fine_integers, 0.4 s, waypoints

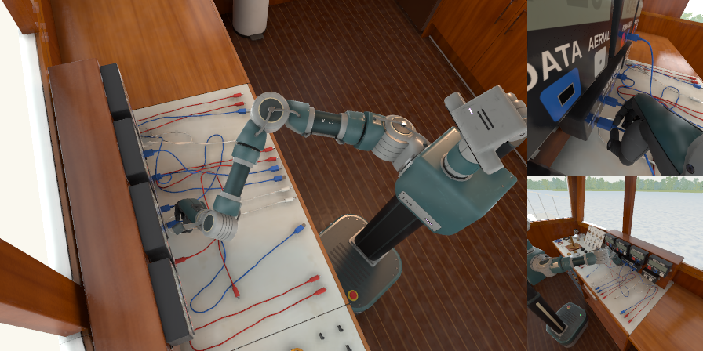R 613 -423 877, 42 -17 -89, -35 -94 1, 0, tips 17 35 107, 19 54 108, 6 43 74, -10 40 66, -21 39 59. Base. Camera 745 -9 1985, -35 -30 -89, -76 64 8
61268,-42287,87705,29214,-5180,6937,0,1669,3501,10662,1882,5379,10831,639,4346,7394,-985,4034,6628,-2103,3939,5944,0,0,0

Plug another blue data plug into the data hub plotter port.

62735,-42383,87785,28786,-5965,7357,0,2005,5461,9426,2258,3543,9499,638,4353,6886,-981,4030,6095,-2104,3940,5613,-37,0,-8
